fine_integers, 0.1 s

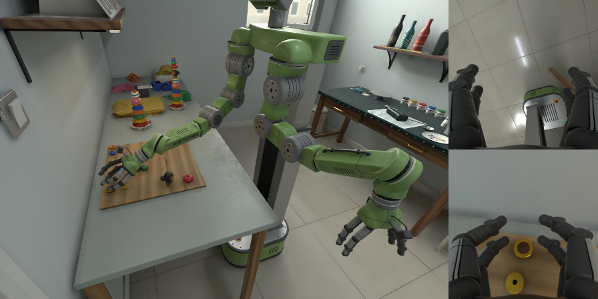R 755 77 66, 89 16 -42, 18 -98 0, 46, tips 18 -31 146, 18 31 147, -18 31 147, -18 -31 147. L 29 660 124, -2 19 -98, 93 -36 -9, 126, tips 18 74 147, 18 -74 147, -18 -74 147, -18 74 147. Base. Camera 556 833 664, -31 -77 -56, -94 35 4
75454,7662,6602,-25602,-2388,-16337,4601,1842,-3113,14630,1842,3088,14661,-1842,3069,14674,-1842,-3108,14672,2916,65975,12353,-24531,-16758,-1282,12610,1842,7399,14658,1842,-7407,14654,-1842,-7408,14654,-1842,7407,14654,0,0,0

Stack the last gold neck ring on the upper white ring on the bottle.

75451,7733,4697,-25601,-2215,-16321,4577,1842,-3113,14714,1842,3083,14697,-1842,3079,14710,-1842,-3112,14708,2907,65957,12368,-24518,-16750,-1295,12610,1842,7401,14657,1842,-7409,14653,-1842,-7409,14653,-1842,7408,14653,0,0,1
